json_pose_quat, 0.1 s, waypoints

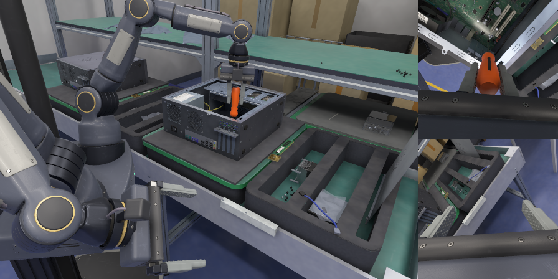R 351 -385 307, 83 32 -47, 5 -87 -50, 110. L 534 153 328, -3 -7 -100, 97 -22 -2, 32. Camera 334 -728 672, 11 87 -49, 99 -12 2
{"right": {"position": [0.351, -0.385, 0.307], "rotation": [0.239, -0.850, 0.098, -0.458], "gripper": 0.110}, "left": {"position": [0.534, 0.153, 0.328], "rotation": [0.018, 0.781, 0.623, -0.035], "gripper": 0.032}}

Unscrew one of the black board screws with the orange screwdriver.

{"right": {"position": [0.352, -0.385, 0.307]}, "left": {"position": [0.532, 0.155, 0.329], "rotation": [0.029, 0.948, 0.316, -0.025], "gripper": 0.000}}
